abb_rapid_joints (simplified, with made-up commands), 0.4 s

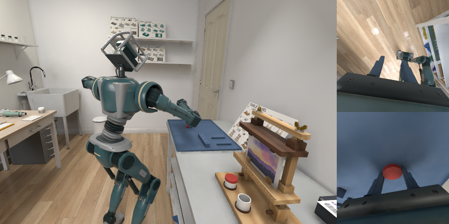R joints 53 34 -59 95 38 -101 95, 527 -232 20, 25 -28 -93, 75 66 1, 50. L joints 103 82 -94 128 98 -97 46, 329 333 166, -1 0 -100, 0 -100 0, 46. Torso joints 351. Base. Camera -668 -841 514, 79 55 -28, 58 -82 3
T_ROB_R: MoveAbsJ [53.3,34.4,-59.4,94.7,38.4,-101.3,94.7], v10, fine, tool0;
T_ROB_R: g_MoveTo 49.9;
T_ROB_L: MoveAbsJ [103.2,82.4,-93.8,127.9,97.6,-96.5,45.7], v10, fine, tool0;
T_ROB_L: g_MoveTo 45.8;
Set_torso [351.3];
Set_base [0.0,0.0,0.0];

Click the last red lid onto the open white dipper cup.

T_ROB_R: MoveAbsJ [55.4,36.5,-58.2,98.5,41.3,-104.8,95.0], v100, fine, tool0;
T_ROB_R: g_MoveTo 39.9;
T_ROB_L: MoveAbsJ [103.1,82.4,-93.9,128.0,97.4,-96.4,45.7], v10, fine, tool0;
Set_torso [352.2];
